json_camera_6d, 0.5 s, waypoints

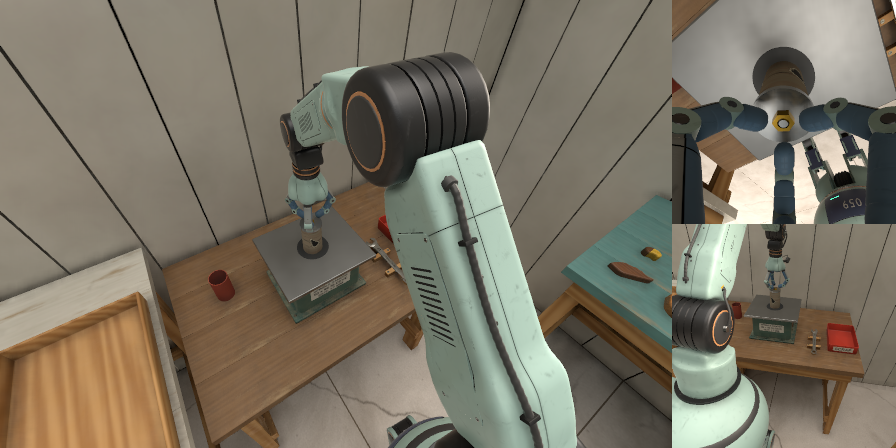R -65 -11 767, 0 69 73, 87 36 -34, 29, tips 0 -23 133, 20 11 132, -19 11 133. Base. Camera 820, 0 -69 -73
{"arm": {"position": [-0.065, -0.011, 0.767], "rotation": [0.494, -0.630, 0.599, 0.870, 0.359, -0.338], "gripper": 0.029, "thumb": [0.000, -0.023, 0.133], "index": [0.020, 0.011, 0.132], "middle": [-0.019, 0.011, 0.133]}, "base": [0.000, 0.000, 0.000]}

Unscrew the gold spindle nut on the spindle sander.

{"arm": {"position": [-0.065, -0.002, 0.775], "rotation": [0.497, -0.629, 0.598, 0.868, 0.363, -0.339], "gripper": 0.028, "thumb": [0.000, -0.020, 0.133], "index": [0.018, 0.010, 0.132], "middle": [-0.017, 0.010, 0.133]}, "base": [-0.001, 0.000, 0.000]}
